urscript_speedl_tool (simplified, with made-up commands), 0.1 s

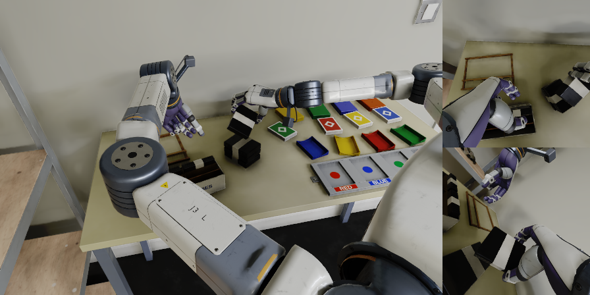R 60 523 816, -38 83 42, -85 -49 20, 69, tips 14 0 125, 24 84 126, 6 84 125, -10 43 56, -22 41 51. L -94 508 702, 57 81 -13, 54 -49 -68, 46, tips 15 -16 124, 24 -77 125, 7 -78 125, -10 -40 66, -21 -39 60. Base. Camera 671, -2 63 78, 100 3 0

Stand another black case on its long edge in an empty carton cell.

right: speedl(in_tool([0.159, 0.033, -0.031, -0.46, -0.26, 0.07]), a=5)
right: rq_move(111)
right: set_thumb([0.000, 0.000, 0.000])
right: set_index([0.000, 0.000, 0.000])
right: set_middle([0.000, 0.000, 0.000])
right: set_ring([0.000, 0.000, 0.000])
right: set_little([0.000, 0.000, 0.000])
left: speedl(in_tool([0.118, 0.032, 0.042, -0.36, 0.34, -0.28]), a=5)
left: rq_move(132)
left: set_thumb([0.000, 0.000, 0.000])
left: set_index([0.000, 0.000, 0.000])
left: set_middle([0.000, 0.000, 0.000])
left: set_ring([0.000, 0.000, 0.000])
left: set_little([0.000, 0.000, 0.000])
set_base([0.000, 0.000, 0.00])
